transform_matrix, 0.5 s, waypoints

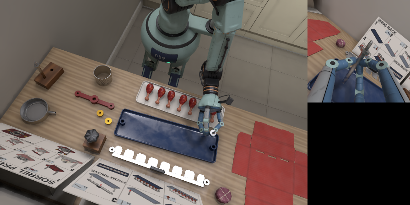R 491 263 136, 96 16 -23, 18 -98 5, 4, tips 0 -15 145, 5 6 141, -5 6 141. Base. Camera 826 71 910, -46 -5 -89, -27 96 9
matrix: 0.215 0.178 0.960 0.491 0.091 -0.983 0.161 0.263 0.972 0.053 -0.228 0.136; gripper: 0.004; thumb: 0.000 -0.015 0.145; index: 0.005 0.006 0.141; middle: -0.005 0.006 0.141
base: 0.000 0.000 0.000

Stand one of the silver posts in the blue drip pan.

matrix: 0.031 0.173 0.984 0.494 0.020 -0.985 0.173 0.312 0.999 0.014 -0.034 0.130; gripper: 0.026; thumb: 0.000 0.014 0.124; index: -0.022 -0.013 0.115; middle: 0.020 -0.012 0.116
base: 0.000 -0.001 0.000
